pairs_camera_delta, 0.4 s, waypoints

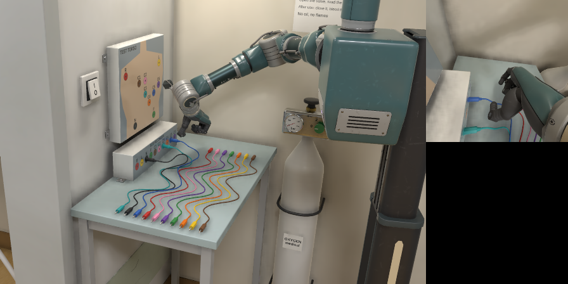R -83 -25 1705, -30 79 53, 67 -22 71, 30, tips 16 16 110, 16 79 111, 6 43 74, -10 40 66, -22 39 59. Base. Camera 656, 4 -93 -36

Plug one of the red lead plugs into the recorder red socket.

position x=+32 y=-7 z=-2 rotation rx=-1.6 ry=+23.3 rz=+10.7 grip=+18 thumb thumb_x=-1 thumb_y=-12 thumb_z=+14 index index_x=-1 index_y=+10 index_z=+14 middle middle_x=+0 middle_y=+0 middle_z=-1 ring ring_x=+0 ring_y=+0 ring_z=+0 little little_x=+0 little_y=+0 little_z=+0 | base forward=+0 left=+0 turn_left=+0.0
